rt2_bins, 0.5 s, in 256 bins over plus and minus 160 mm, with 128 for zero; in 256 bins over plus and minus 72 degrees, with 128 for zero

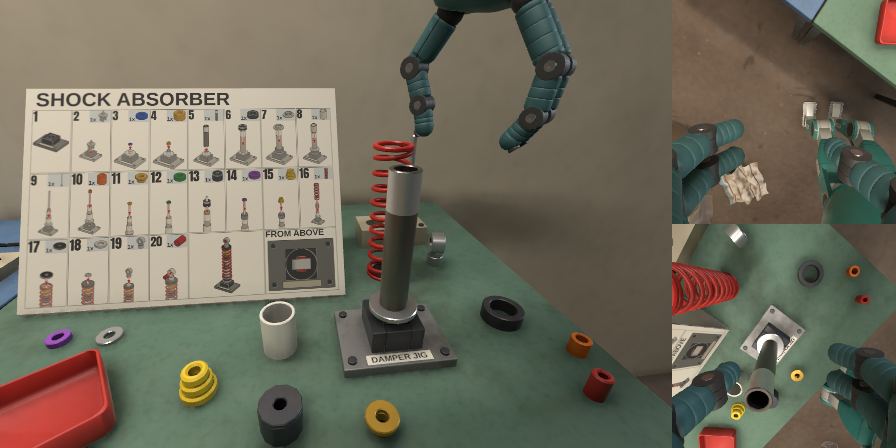R 337 -326 239, 0 0 -100, -99 -16 0, 65, tips 0 -42 145, 12 41 146, -12 40 147. L 319 301 311, 0 0 -100, 0 -100 0, 60, tips 0 39 145, 12 -38 146, -12 -38 146. Base. Head -38 25. Camera 181 -56 275, 72 -56 -42, -61 -79 0

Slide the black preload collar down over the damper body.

0 114 97 83 128 128 163 122 128 128 128 128 128 128 128 128 128 128 128 128 128 128 128 134 128 128 128 128 128 128 128 128 128 128 128 128 128 128
